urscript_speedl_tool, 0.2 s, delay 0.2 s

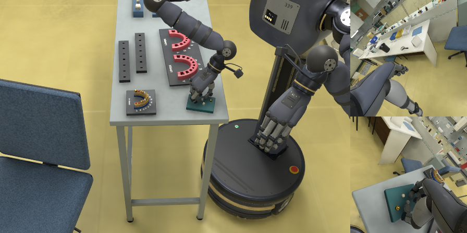R 138 1166 1112, 0 100 0, -84 0 -54, 9, tips 18 30 106, 18 64 107, 6 43 74, -10 41 66, -22 39 60. L 287 844 701, 0 100 0, 73 0 69, 96, tips 15 12 123, 21 -106 124, 4 -106 125, -13 -107 122, -28 -104 102. Base. Camera 1178, 2 75 66, 100 -3 0

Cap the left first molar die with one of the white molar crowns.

speedl(in_tool([0.000, 0.000, 0.000, 0.00, 0.00, 0.00]), a=5) # right
rq_move(241) # right
set_thumb([0.000, 0.021, 0.000]) # right
set_index([0.000, -0.015, 0.005]) # right
set_middle([0.000, 0.000, 0.000]) # right
set_ring([0.000, 0.000, 0.000]) # right
set_little([0.000, 0.000, 0.000]) # right
speedl(in_tool([0.000, 0.000, 0.000, 0.00, 0.00, 0.00]), a=5) # left
rq_move(0) # left
set_thumb([0.000, 0.000, 0.000]) # left
set_index([0.000, 0.000, 0.000]) # left
set_middle([0.000, 0.000, 0.000]) # left
set_ring([0.000, 0.000, 0.000]) # left
set_little([0.000, 0.000, 0.000]) # left
set_base([0.000, 0.000, 0.00])
